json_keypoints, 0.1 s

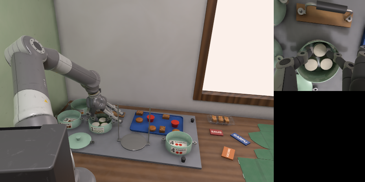R 726 -82 58, 18 -14 -97, -21 -97 10, 43, tips 0 -35 175, 30 120 161, 0 32 177, -30 120 161. Base. Camera -344 -183 777, 89 -9 -45, -9 -100 1
{"arm": {"points": [703.5, -65.4, 174.5, 732.2, -51.3, 54.6, 719.0, -113.0, 60.9], "thumb": [0.0, -34.6, 175.3], "index": [30.3, 119.7, 161.4], "middle": [0.0, 32.0, 177.5], "ring": [-30.3, 119.6, 161.5]}, "base": [0.0, 0.0, 0.000]}

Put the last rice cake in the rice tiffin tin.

{"arm": {"points": [703.9, -65.1, 174.8, 733.4, -46.9, 54.4, 718.4, -116.9, 61.6], "thumb": [0.0, -40.3, 176.5], "index": [30.3, 122.2, 158.8], "middle": [0.0, 37.0, 178.4], "ring": [-30.3, 122.2, 158.8]}}
